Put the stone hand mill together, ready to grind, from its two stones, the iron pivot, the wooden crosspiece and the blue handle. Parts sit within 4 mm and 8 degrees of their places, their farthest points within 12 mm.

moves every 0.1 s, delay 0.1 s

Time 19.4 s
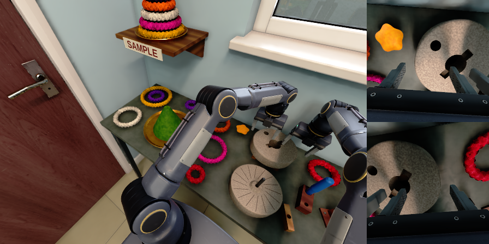C548 R621646346494600504579507439085e586564279 L594646367505600496579494439086e522571336

R495508503 L504509496
R495515503500501500500 L504516496
R496520502 L503520497
R497522501 L501522498
R498521500 L499521499
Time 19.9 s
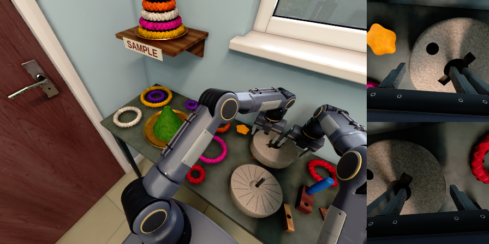C548 R620655348494600504578507438085e586567282 L596655366506600495578493438086e524575337

R499517499 L499516499
R499511499 L499512499
R499505499
hold
L499499500
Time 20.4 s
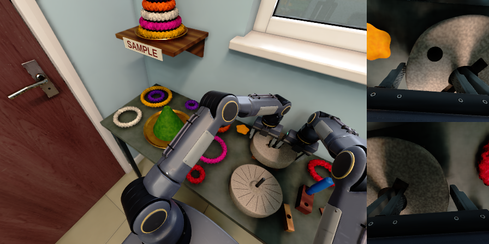C548 R619661347494600504578507438085e586569283 L596661366506600495578493438086e525577337

hold
R499499499500500500460 L499499499500500500460
R499499499500500500460 L499499499500500500460
R500499499500500500460 L499499499500500500460
hold
R499499499500500499460 L500499499500500500460
R499499500501500500490 L500499498499500499490
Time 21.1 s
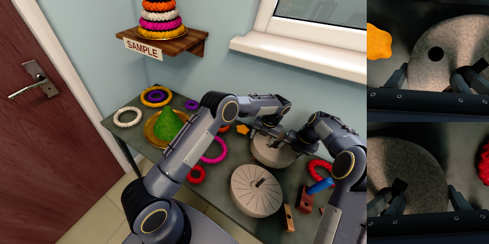C548 R620661347494600504578507438075e586570283 L596661366505600496578494438075e525577337

R499499500501500501490 L501499498499499498490
R499495500501499501490 L501496498498499498490
R498490500 L501491498
R498480500502500502500 L500480498498500497500
R497468499 L500468498
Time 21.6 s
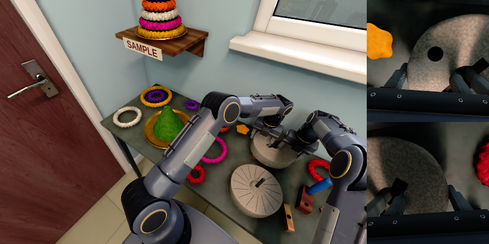C548 R620660347497600502579504438075e585569283 L596660366503600497578496438074e526577336

R496459497 L499459496
R495452495504500504500 L497451494
R492451492 L494450491
R489453488 L491453486e482480499
R484460482 L487460481
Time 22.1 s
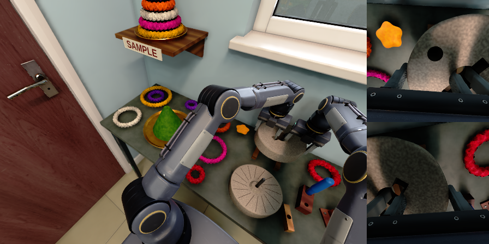C548 R618638344497600502579504438075e581558275 L594639363502600498578497438074e520566332

R481464478e490475476 L483464477
R477469472e488473472 L479469471
R475475469504500505500e491474467 L477476467
R473483466e494476464 L475483465
R473489466e495479464 L475489464
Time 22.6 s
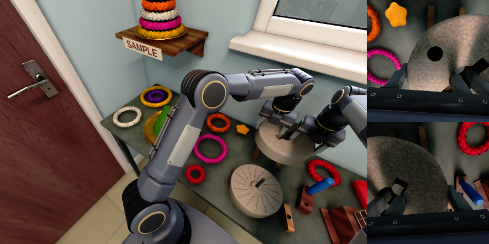C548 R609624332497600503578504438075e574546263 L585625351502600499578497438074e509554327

R472493466e497481463 L474494464
R472495466e498484463 L475496464
R473497467e500488464 L476497465
R474498467e501490464 L476498466
R475498469e502492466 L477499467
